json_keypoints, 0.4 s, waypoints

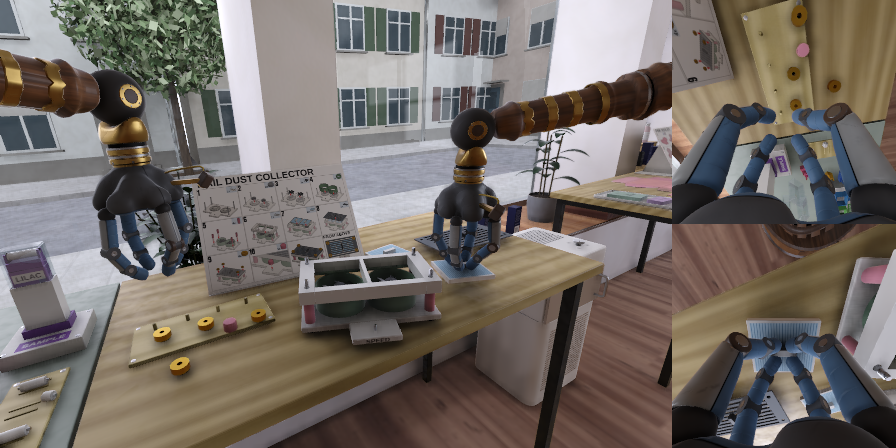R 437 -341 63, 1 0 -100, 93 36 1, 18, tips 0 -19 178, 18 -1 178, -1 19 178, -19 0 178. L 639 242 148, 0 0 -100, -87 -49 0, 40, tips 0 30 179, 30 0 179, 0 -30 179, -30 0 179. Base. Camera 8 219 378, 83 -47 -31, -51 -86 -6
{"right": {"points": [436.3, -341.8, 183.2, 419.2, -348.3, 63.0, 454.9, -334.5, 63.3], "thumb": [0.0, -19.2, 177.7], "index": [17.9, -1.1, 177.6], "middle": [-0.9, 18.8, 177.9], "ring": [-19.1, 0.4, 178.0]}, "left": {"points": [639.0, 242.4, 267.7, 612.5, 227.4, 147.9, 664.7, 256.6, 147.6], "thumb": [0.0, 29.6, 178.8], "index": [30.0, 0.2, 178.9], "middle": [-0.2, -29.8, 179.1], "ring": [-29.6, 0.1, 179.1]}, "base": [0.0, 0.0, 0.000]}

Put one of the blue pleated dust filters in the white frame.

{"right": {"points": [437.9, -339.8, 245.0, 426.8, -343.6, 125.0, 448.5, -334.9, 125.0], "thumb": [0.0, -16.1, 176.2], "index": [12.9, 2.9, 175.6], "middle": [2.1, 13.7, 175.9], "ring": [-13.0, -2.2, 175.0]}, "left": {"points": [638.8, 242.5, 267.7, 612.3, 227.4, 147.9, 664.6, 256.7, 147.6], "thumb": [0.0, 30.1, 178.8], "index": [30.1, 0.2, 178.9], "middle": [-0.2, -29.9, 179.0], "ring": [-30.2, 0.1, 179.1]}, "base": [0.1, 0.0, 0.000]}
